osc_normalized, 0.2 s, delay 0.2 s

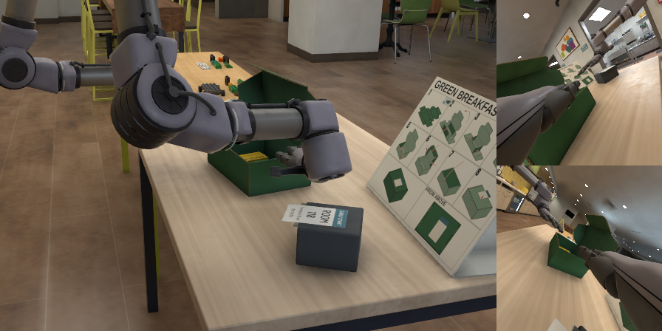R 353 -275 879, 17 37 -91, 47 78 41, 29, tips 56 104 74, 30 143 97, 5 154 102, -20 144 98, -44 120 88. L 296 92 857, 12 -47 -87, -49 74 -46, 29, tips 56 -104 74, 30 -143 97, 5 -153 102, -20 -144 97, -44 -122 85. Base. Camera -322 -1140 1345, 50 79 -35, 85 -53 1

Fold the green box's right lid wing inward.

[0.245, -0.029, 0.007, -0.005, -0.033, 0.003, 0.40, 0.000, 0.000, 0.000, 0.000, 0.000, 0.000, 0.000, 0.000, 0.000, 0.000, 0.000, 0.000, 0.000, 0.000, 0.000, 0.064, -0.081, -0.093, -0.007, -0.004, -0.009, 0.38, 0.000, 0.000, 0.000, 0.000, 0.000, 0.000, 0.000, 0.000, 0.000, 0.000, 0.000, 0.000, 0.000, 0.000, 0.000, 0.000, 0.000, 0.000]
